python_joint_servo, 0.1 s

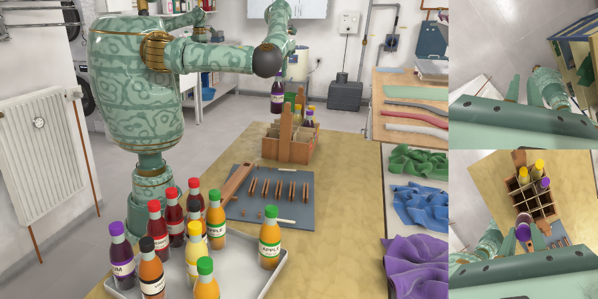R joints 88 44 -64 104 -140 130 -23, 479 -208 1190, 14 10 -98, 56 -83 0, 28. L joints 88 78 -70 94 137 -131 65, 415 494 1160, 0 0 -100, 3 -100 0, 16. Torso joints 417. Base. Camera -180 -1239 1440, 35 84 -42, 92 -39 -2
right.servo_j([1.532, 0.775, -1.112, 1.814, -2.442, 2.263, -0.407])
right.gripper.move(0.028)
left.servo_j([1.535, 1.359, -1.223, 1.637, 2.399, -2.291, 1.135])
left.gripper.move(0.016)
torso.move(0.417)
base.move(0.000, 0.000, 0.000)

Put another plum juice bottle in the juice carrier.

right.servo_j([1.541, 0.654, -1.170, 1.568, -2.445, 2.163, -0.548])
right.gripper.move(0.000)
left.servo_j([1.534, 1.360, -1.223, 1.636, 2.400, -2.290, 1.133])
